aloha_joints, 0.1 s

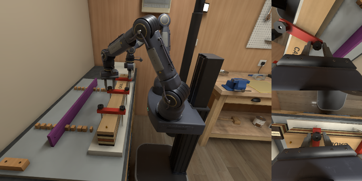R joints -7 6 -1 125 -25 53 -167, 329 -221 182, -1 0 -100, -15 99 0, 41. L joints -37 40 -8 92 -15 60 155, 445 -1 184, 0 0 -100, 90 43 0, 41. Torso joints 586. Base. Camera 255 778 590, 2 -88 -47, -100 -4 4
[-0.642, 0.694, -0.131, 1.605, -0.255, 1.039, 2.700, 0.37, -0.125, 0.111, -0.025, 2.189, -0.436, 0.931, -2.916, 0.37, 0.586, 0.000, 0.000, 0.000]

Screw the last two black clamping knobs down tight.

[-0.642, 0.694, -0.131, 1.605, -0.255, 1.039, 2.700, 0.01, -0.125, 0.110, -0.025, 2.189, -0.436, 0.931, -2.915, 0.01, 0.586, 0.000, 0.000, 0.000]
